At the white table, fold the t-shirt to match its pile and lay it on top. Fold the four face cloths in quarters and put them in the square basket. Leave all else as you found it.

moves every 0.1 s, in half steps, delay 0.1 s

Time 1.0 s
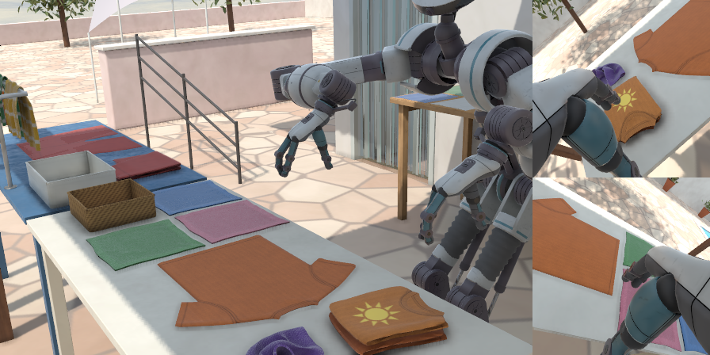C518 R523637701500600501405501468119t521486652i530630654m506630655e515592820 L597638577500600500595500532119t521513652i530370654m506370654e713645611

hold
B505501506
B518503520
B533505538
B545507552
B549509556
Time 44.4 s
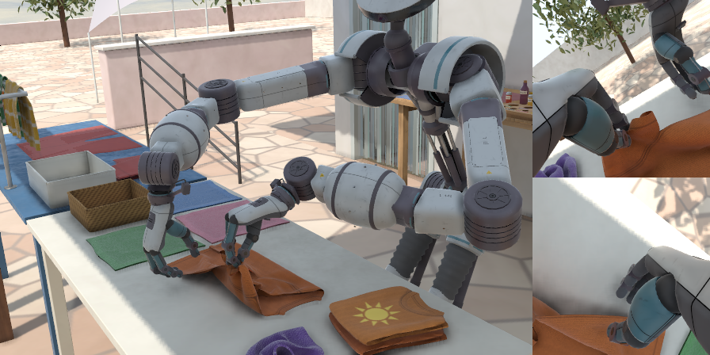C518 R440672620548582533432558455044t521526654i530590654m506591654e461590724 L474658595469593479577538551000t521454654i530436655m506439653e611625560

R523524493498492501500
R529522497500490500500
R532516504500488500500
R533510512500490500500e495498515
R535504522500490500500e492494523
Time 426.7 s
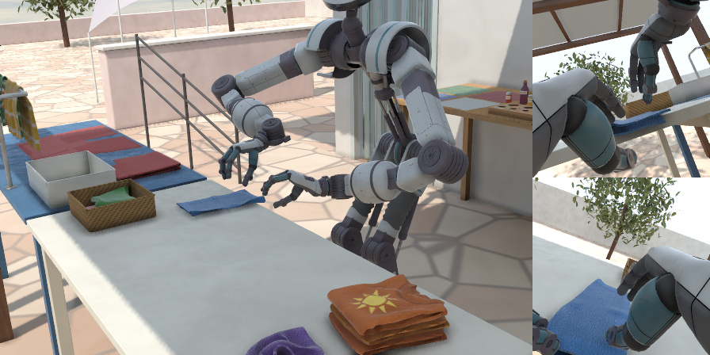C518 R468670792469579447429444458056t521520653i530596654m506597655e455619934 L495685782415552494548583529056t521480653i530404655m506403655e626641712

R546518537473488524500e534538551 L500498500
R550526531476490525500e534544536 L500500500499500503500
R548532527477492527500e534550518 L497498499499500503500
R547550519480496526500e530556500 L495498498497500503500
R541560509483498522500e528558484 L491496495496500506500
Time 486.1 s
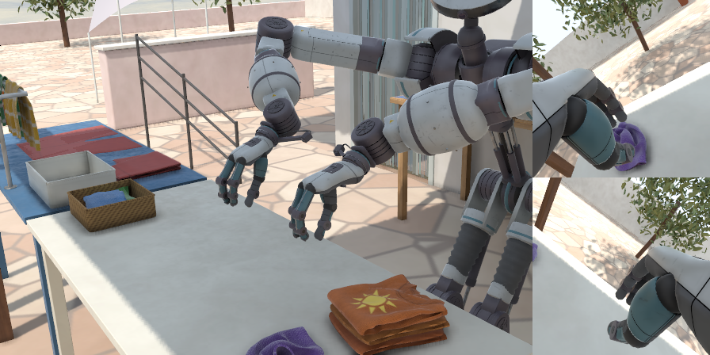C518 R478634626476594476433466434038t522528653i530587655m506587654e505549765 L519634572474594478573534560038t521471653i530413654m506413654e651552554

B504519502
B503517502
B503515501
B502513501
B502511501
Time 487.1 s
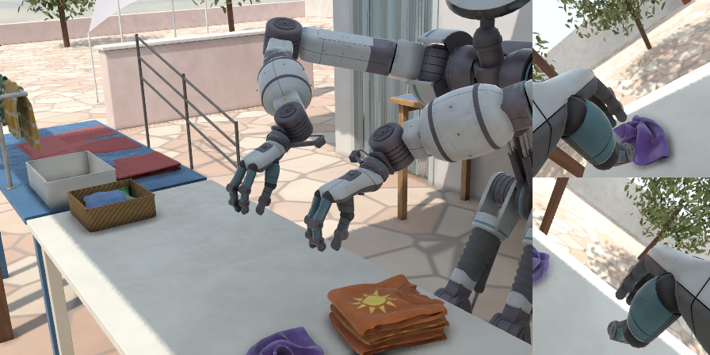C518 R485634614476594476434466433038t522528653i530587655m506587654e510549752 L525634560474594478572534560038t521471653i530413654m506413654e658552542

hold
hold
hold
hold
L496502486
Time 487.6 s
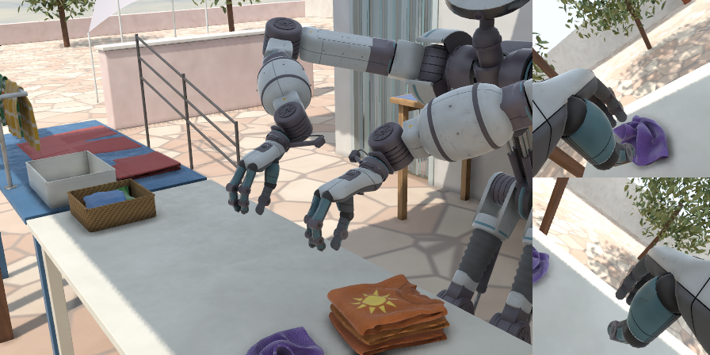C518 R484634614476594476434466433038t522528653i530587655m506587654e510549752 L525634560474594478572534560038t521471653i530413654m506413654e658552543

L492504471502502499500
L490506454503504497500
L486510441503504497500e507498497
L482514432503504497500
L477518425503504497500
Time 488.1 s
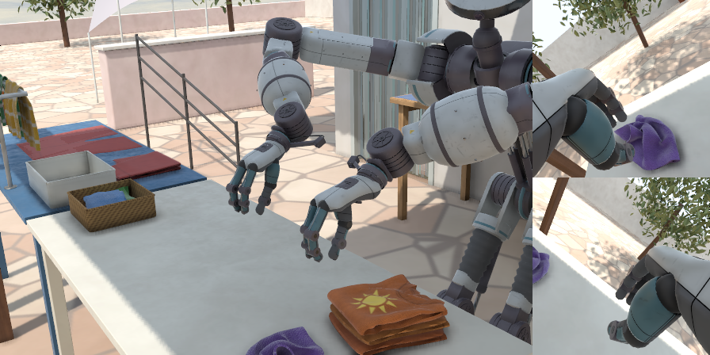C518 R484634614476594476434466433038t522528653i530587655m506587654e510549752 L521637545476595481575530558038t521471653i530413654m506413654e659552542

L472522418503504497500e494508500
L472530416505506496500e484512502
L470532417505506496500e476510506
L469538420504504494500
L464536424502504495500
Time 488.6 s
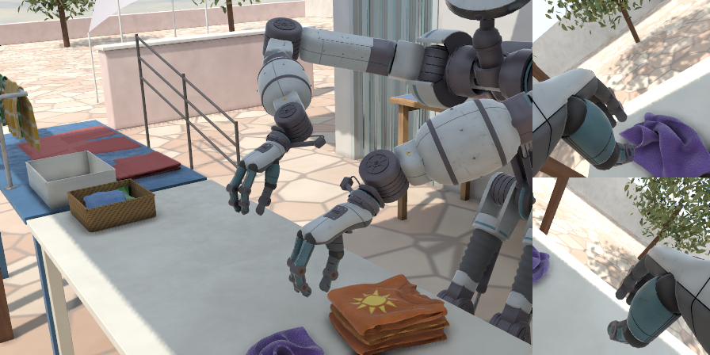C518 R484634614476594476434466433038t522528653i530587655m506587654e510549752 L514644525480597486579524556038t521471653i530413654m506413654e653555543

L464542428502504495500e460546508
L466546434503502497500e460554508
L468550440503502497500
L472548449502502495500
L474542459
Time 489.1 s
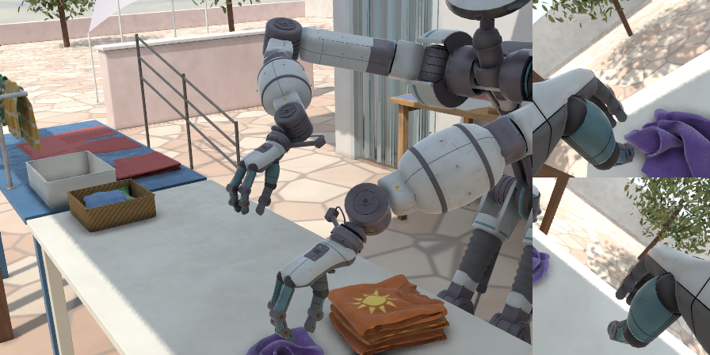C518 R484634614476594476434466433038t522528653i530587655m506587654e510549752 L505657508485598491582517554038t521471653i530413654m506413654e640566547

L479534470501500497500
L485526480
L493514488500500500500
hold
hold
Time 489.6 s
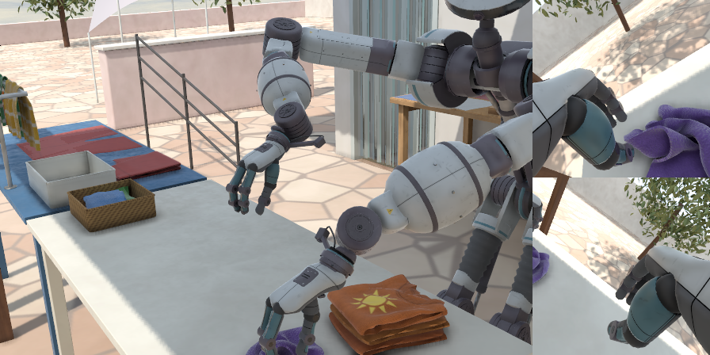C518 R484634614476594476434466433038t522528653i530587655m506587654e510549752 L502663503487599492582516554038t521471653i530413654m506413654e635572550

hold
L501500502500498500500t500502500i500498500m500498500
L501500502499496498500t500503500i500497500m500497500
L503500503501492497500
L506500504502488499500
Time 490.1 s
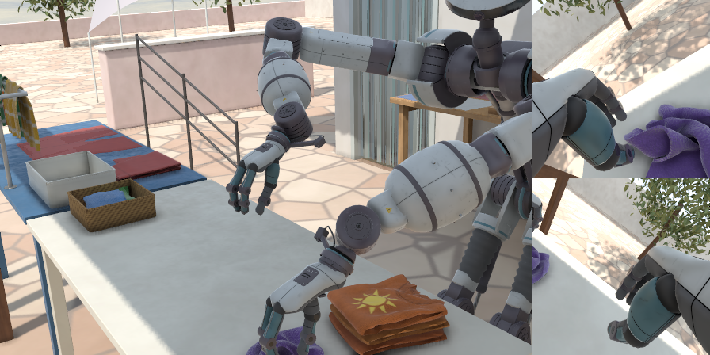C518 R484634614476594476434466433038t522528653i530587655m506587654e510549752 L502663504488599492580515558043t521474653i530410654m506410654e634572550

L509500505502484499500e494486502
L509500507501482497500
L508502510501480497500e496500502
L510506509503478497500e504514498
L510506509503476497500e498510501
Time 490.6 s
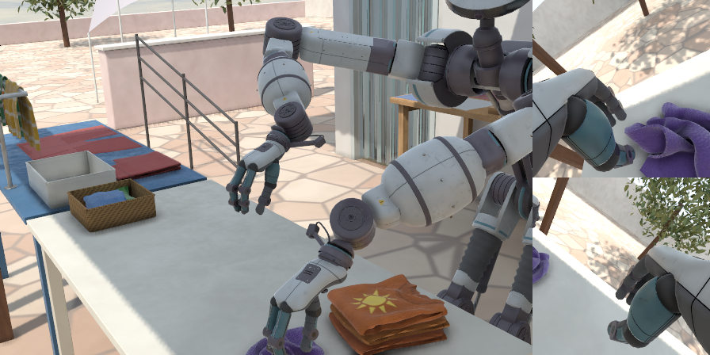C518 R484634614476594476434466433038t522528653i530587655m506587654e510549752 L505663506491599492568512572044t521474653i530410654m506410654e634571550

L511506511503474497500
L509504511503474497500
L510506513503472497500
L510508513503472497500
L510510513503472497500
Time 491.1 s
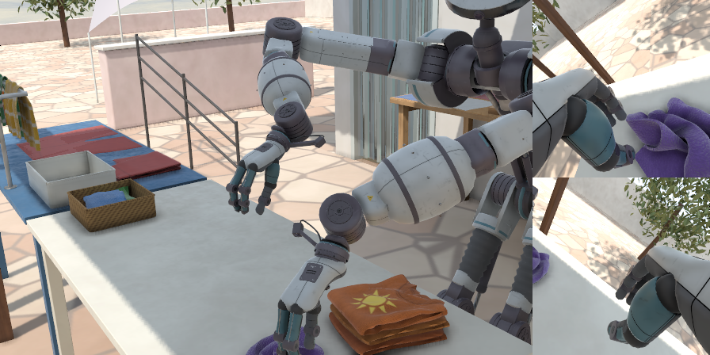C518 R484634614476594476434466433038t522528653i530587655m506587654e510549752 L508665509495600493549509587044t521474653i530410654m506410654e631572552

L511510515503470497500e476498514
L511512517504468498500e474496515
L508514518504466498500
L508520520505466496500
L507520521506468498500
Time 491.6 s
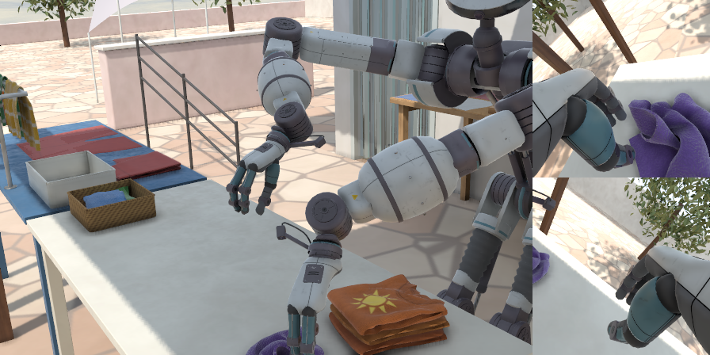C518 R484634614476594476434466433038t522528653i530587655m506587654e510549752 L511668514499600496521504598044t521474653i530410654m506410654e625573555

L504522520504472498500
L502524516502478499500
L499526513502486499500
L496530510501490497500
L495532509499494498500e479514517
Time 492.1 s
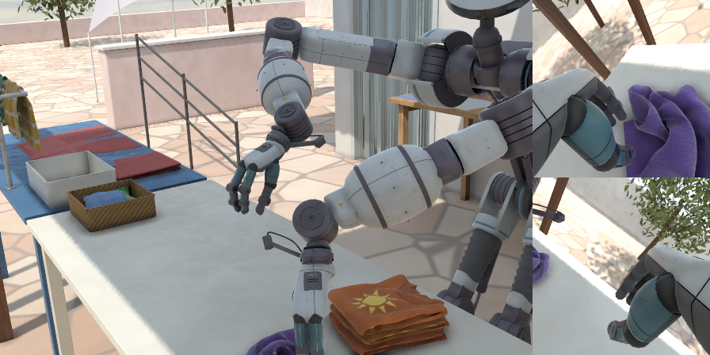C518 R484634614476594476434466433038t522528653i530587655m506587654e510549752 L512675518500600499502501600044t521474653i530410654m506410654e619578560

L494528507e486512512
L496524502e492516508
L500520500e495514504
L500514500
hold
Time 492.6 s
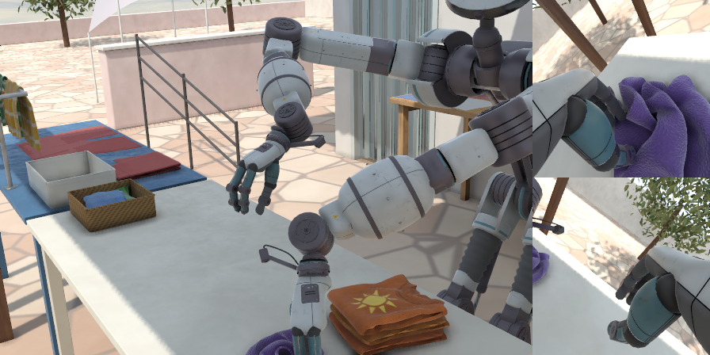C518 R485634614476594476434466433038t522528653i530587655m506587654e510549752 L511681519500600498501502600044t521474653i530410654m506410654e617581562

hold
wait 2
Lt500497500i500502500m500503500
Lt500495500i500504500m500505500
L501506502i500504500
Lt500495500i500504500m500505500
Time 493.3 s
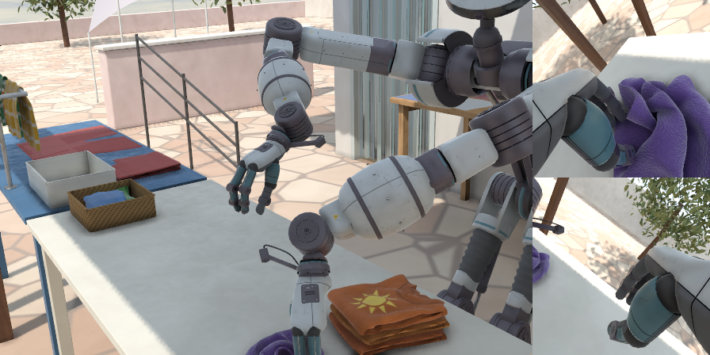C518 R484634614476594476434466433038t522528653i530587655m506587654e510549752 L511681519500600499501501600039t521473653i530413654m506413654e617581562

Lt500495500i500504500m500505500
Li500504500m500505500
Lt500495500i500504500m500505500
Lt500495500i500504500m500505500
Lt500495500i500505500m500505500
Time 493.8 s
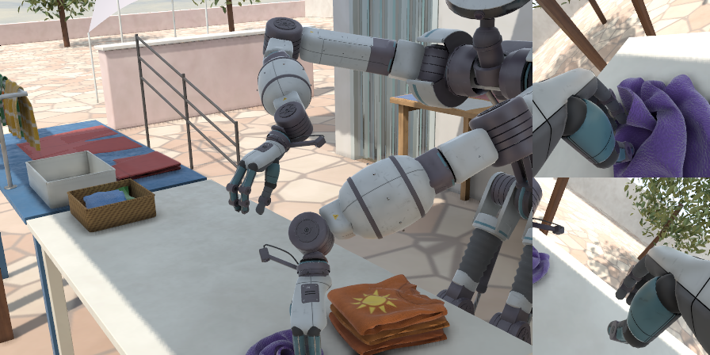C518 R484634614476594476434466433038t522528653i530587655m506587654e510549752 L511681519500600499501501600026t521467653i530419655m506422654e617581562

Lt500494500i500505500m500505500
Lt500494500i500505500m500505500
Lt501494500i500505500m500505500
Lt501493500i500505500m500505500
Lt500493500i500505500m500505500
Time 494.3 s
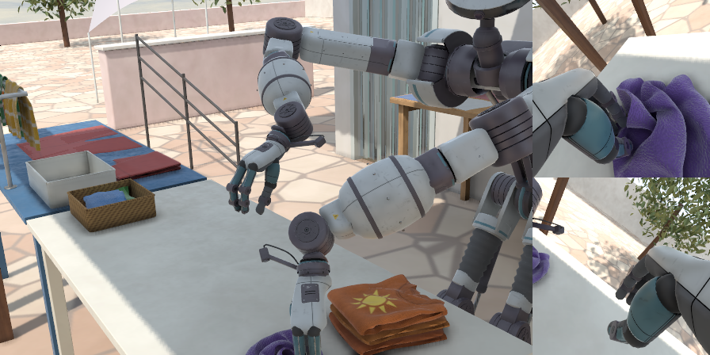C518 R485634614476594476434466433038t522528653i530587655m506587654e510549752 L511681519500600498501502600013t521461654i530426655m506430655e617581562

Lt500492499i500506500m500505500
Lt500497499i500507500m500505500
Li500504499m500505500
L500508500500500500500m500506500
L500508500t502485496i500511496m500503498
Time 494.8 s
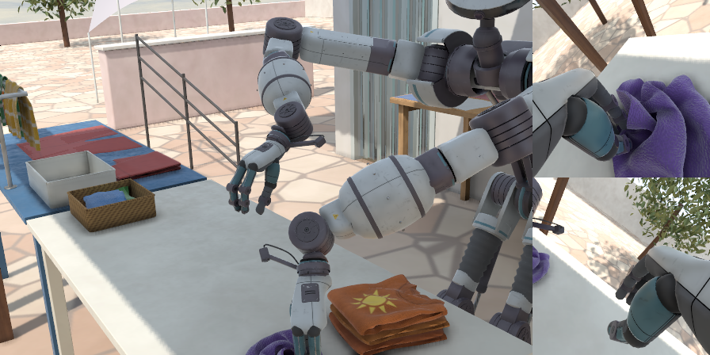C518 R485634614476594476434466433038t522528653i530587655m506587654e510549752 L511681519500600498501502600008t521460654i530429656m506436655e617581562

Lt503471491i499520493m501506496
Lt505460483i498527488m501509493
hold
Li497524489m501512494
Lt506464484i496523489
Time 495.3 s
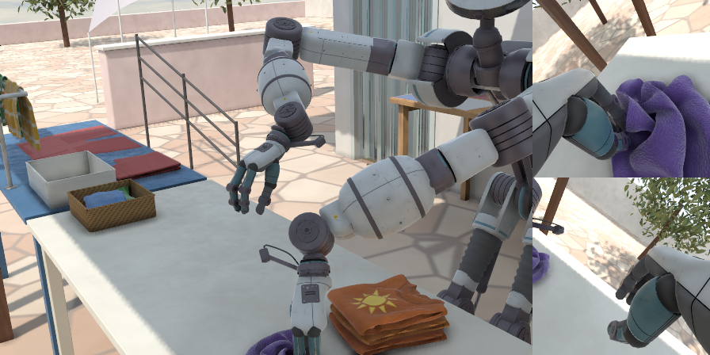C518 R485634614476594476434466433038t522528653i530587655m506587654e510549752 L511681519500600498501502600000t520455653i533434655m506434654e617581562

L499506503
L500506504i496524489
hold
hold
hold
L500504504t506463484
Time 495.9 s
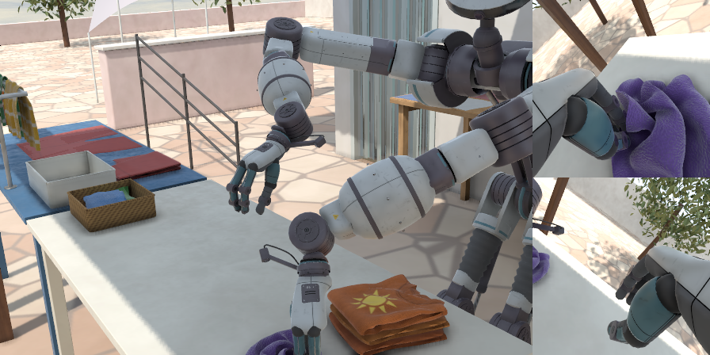C518 R485634614476594476434466433038t522528653i530587655m506587654e510549752 L511681519500600498501502600000t520455653i532434655m507435654e617581562

hold
L500504504
hold
hold
L499504503
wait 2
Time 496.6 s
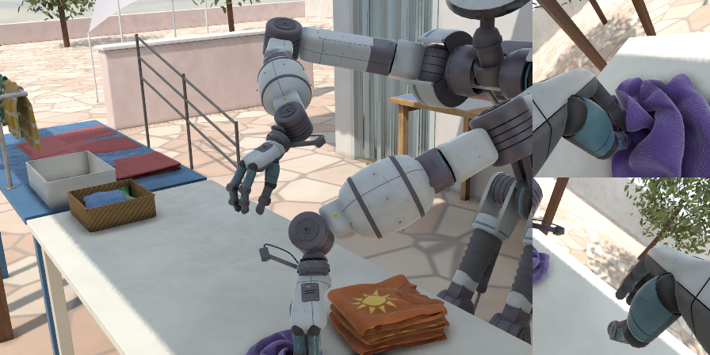C518 R484634614476594476434466433038t522528653i530587655m506587654e510549752 L511681520500600498501502600000t520455653i532434655m507435654e617581562

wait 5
L500498500
L500490500
L497480499m500514493
L497470497498502501500
L496462495
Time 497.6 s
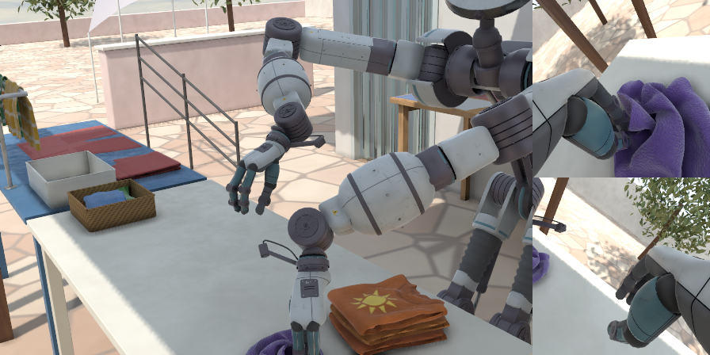C518 R484634614476594476434466433038t522528653i530587655m506587654e510549752 L510677520500600498502502600000t520455653i532434655m506435655e618579561

L496456495497502499500e499474498
L493448494496504500500e501466497
L490442496496506500500e506462498
L487440499496510500500e509464496
L484434502496512500500e507462497
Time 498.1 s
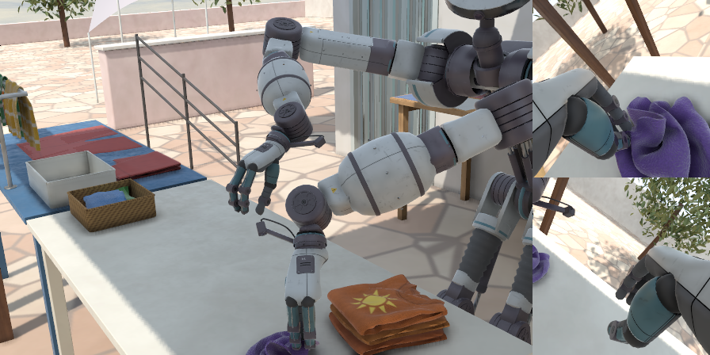C518 R484634614476594476434466433038t522528653i530587655m506587654e510548752 L507661519499600493508507599000t520455653i532434655m506435655e619570560

L484430502494514500500e511460495
L481426506492518501500e511456495
L482424510492518501500e517454495
L486424514492518501500i497524488e517452495
L489422515493520503500e520452492
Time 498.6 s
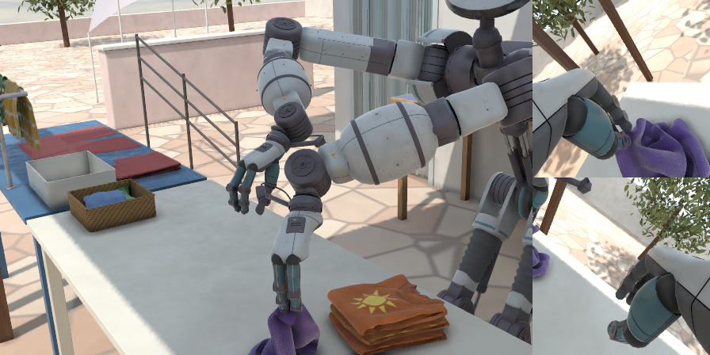C518 R484634614476594476434466433038t522528653i530587655m506587654e510549752 L503640521496599486524515596000t519455653i530434655m506435654e622558559

L488420518493520503500e523454493
L488422524493520503500i499525488e524454494
L484418528493522503500e520454496
L484426530493522503500e523460497
L483426531493522503500e517462499
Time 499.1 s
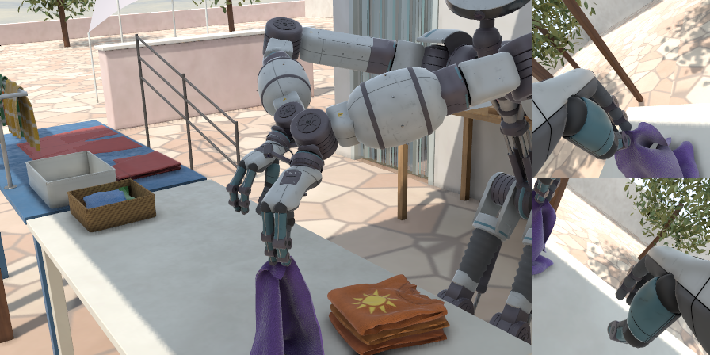C518 R484633614476594476434466433038t522528653i530587655m506587654e510548752 L499620527491598480541522589000t520455653i531434655m506435654e628546557

L483436533493522503500e517468499
L482440534493522505500e517470499
L483446537495522504500e515472500
L486448540495522504500e515472500
L487454542497522503500
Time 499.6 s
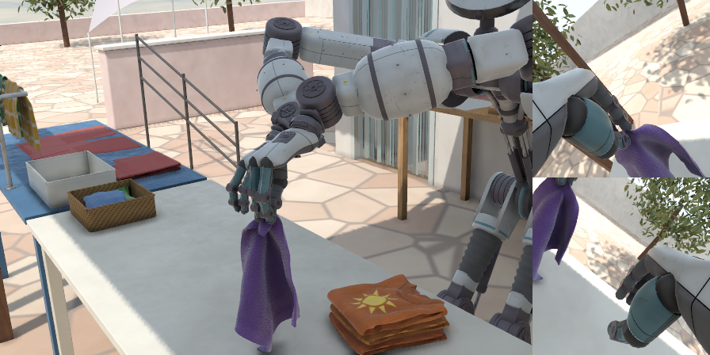C518 R484634614476594476434466433038t522528653i530587655m506587654e510549752 L494604537483596476557529577000t520454653i532434655m506435654e632537558

L490458543497520503500
L491468541497518503500
L490472539497516503500
L492476534499514503500
L493480529499512503500
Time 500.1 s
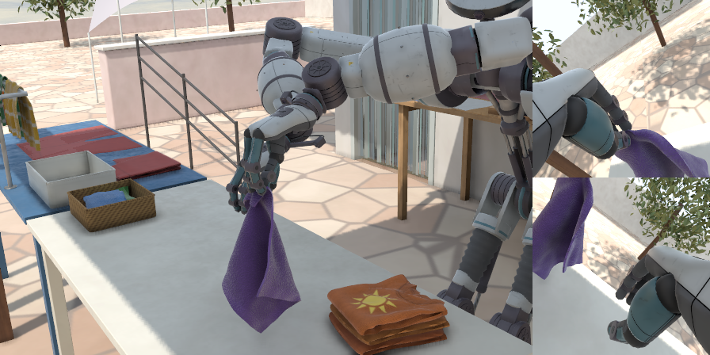C518 R484634614476594476434466433038t522528653i530587655m506587654e510549752 L492595548476594477568533566000t521454653i532434655m506435654e635534557

L495486519499510503500e505488502
L497490514e503490503
L499494507500504500500
L499498503
hold
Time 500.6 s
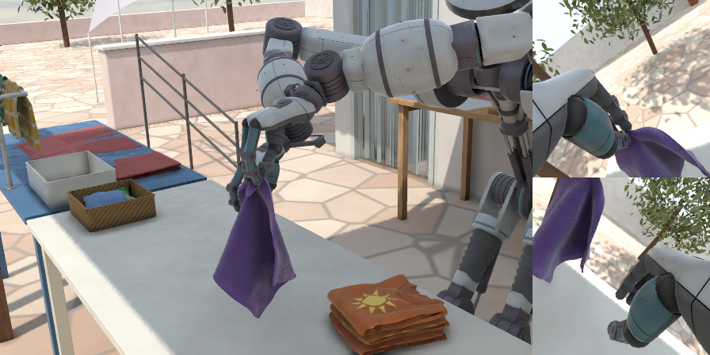C518 R484634614476594476434466433038t522528653i530587655m506587654e510549752 L491592551474594477571534562000t521453653i532434655m506434655e636532557

hold
hold
hold
hold
hold
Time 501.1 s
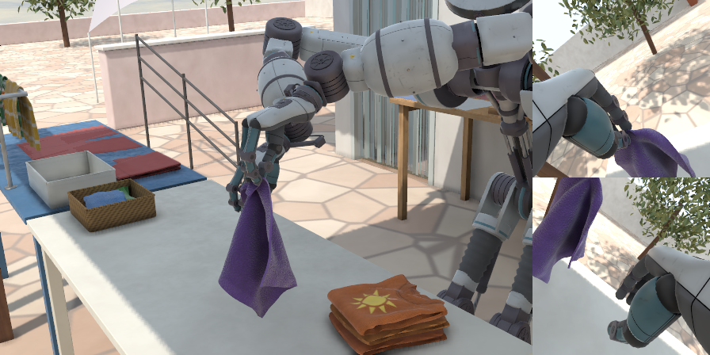C518 R484634614476594476434466433038t522528653i530587655m506587654e510549752 L491592551474594477571534562000t521453653i532434655m506434655e636532557

hold
hold
hold
hold
hold
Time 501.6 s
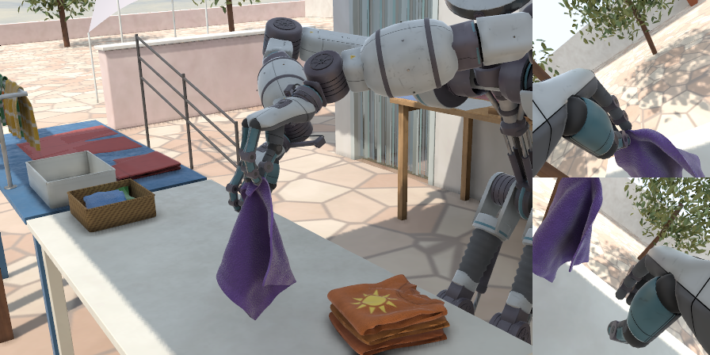C518 R484634614476594476434466433038t522528653i530587655m506587654e510549752 L491592551474594477571534562000t521453653i532434655m506434655e636532557

hold
hold
hold
hold
hold
